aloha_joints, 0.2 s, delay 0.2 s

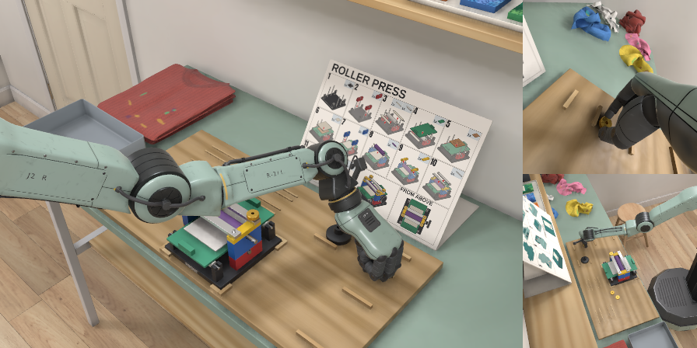R joints 4 48 34 -39 -74 83, 784 -169 40, 1 -3 -100, 20 -98 3, 8, tips 19 34 149, 21 72 150, 8 51 86, -13 48 75. Torso joints 675. Base. Camera 174 -765 965, 40 67 -62, 84 -54 -4
[0.070, 0.840, 0.599, -0.675, -1.299, 1.440, 0.07, 0.019, 0.034, 0.149, 0.021, 0.072, 0.150, 0.008, 0.051, 0.086, -0.013, 0.048, 0.075, 0.675, 0.000, 0.000, 0.000]

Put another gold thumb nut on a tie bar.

[0.066, 0.799, 0.739, -0.666, -1.379, 1.382, 0.00, 0.021, 0.048, 0.145, 0.023, 0.060, 0.146, 0.008, 0.052, 0.080, -0.013, 0.049, 0.071, 0.675, 0.000, 0.000, 0.000]
